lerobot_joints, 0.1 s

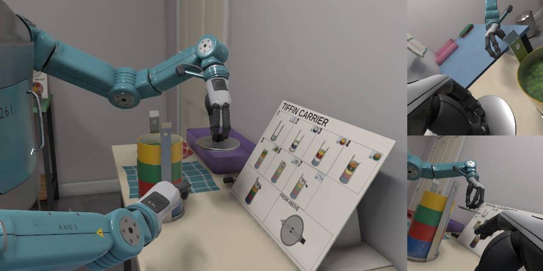R joints 57 60 -89 108 22 16 59, 424 -96 890, 5 72 -69, 63 52 58, 96, tips 15 -11 123, 21 103 125, 4 104 126. L joints 63 22 -32 78 74 -93 -45, 554 136 984, 0 0 -100, -17 98 0, 10, tips 16 -33 124, 22 -57 125, 4 -60 125. Torso joints 306. Base. Camera 439 -757 1232, 9 96 -27, 100 -9 2
{"right_j1.pos": 56.9, "right_j2.pos": 59.5, "right_j3.pos": -89.3, "right_j4.pos": 107.9, "right_j5.pos": 22.1, "right_j6.pos": 15.7, "right_j7.pos": 58.7, "right_grip.pos": 100, "right_thumb_x.pos": 15.1, "right_thumb_y.pos": -10.6, "right_thumb_z.pos": 123.5, "right_index_x.pos": 20.9, "right_index_y.pos": 102.7, "right_index_z.pos": 125.2, "right_middle_x.pos": 4.4, "right_middle_y.pos": 104.2, "right_middle_z.pos": 125.7, "left_j1.pos": 63.3, "left_j2.pos": 22.5, "left_j3.pos": -32.4, "left_j4.pos": 78.4, "left_j5.pos": 73.5, "left_j6.pos": -92.9, "left_j7.pos": -44.6, "left_grip.pos": 11, "left_thumb_x.pos": 15.8, "left_thumb_y.pos": -33.5, "left_thumb_z.pos": 123.6, "left_index_x.pos": 22.1, "left_index_y.pos": -57.0, "left_index_z.pos": 125.0, "left_middle_x.pos": 4.0, "left_middle_y.pos": -60.5, "left_middle_z.pos": 124.8, "t1.pos": 306.1, "forward.pos": 0.0, "left.pos": 0.0, "turn_left.pos": 0.0}

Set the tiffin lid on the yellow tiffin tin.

{"right_j1.pos": 56.9, "right_j2.pos": 59.6, "right_j3.pos": -89.3, "right_j4.pos": 108.0, "right_j5.pos": 22.1, "right_j6.pos": 15.6, "right_j7.pos": 58.7, "right_grip.pos": 100, "right_thumb_x.pos": 15.1, "right_thumb_y.pos": -10.2, "right_thumb_z.pos": 124.3, "right_index_x.pos": 21.0, "right_index_y.pos": 104.3, "right_index_z.pos": 124.7, "right_middle_x.pos": 4.4, "right_middle_y.pos": 104.4, "right_middle_z.pos": 125.9, "left_j1.pos": 67.0, "left_j2.pos": 23.2, "left_j3.pos": -30.7, "left_j4.pos": 83.5, "left_j5.pos": 74.8, "left_j6.pos": -97.3, "left_j7.pos": -36.3, "left_grip.pos": 0, "left_thumb_x.pos": 17.6, "left_thumb_y.pos": -49.6, "left_thumb_z.pos": 118.1, "left_index_x.pos": 20.1, "left_index_y.pos": -47.1, "left_index_z.pos": 121.4, "left_middle_x.pos": 4.4, "left_middle_y.pos": -54.3, "left_middle_z.pos": 122.0, "t1.pos": 306.1, "forward.pos": 0.0, "left.pos": 0.1, "turn_left.pos": 0.0}
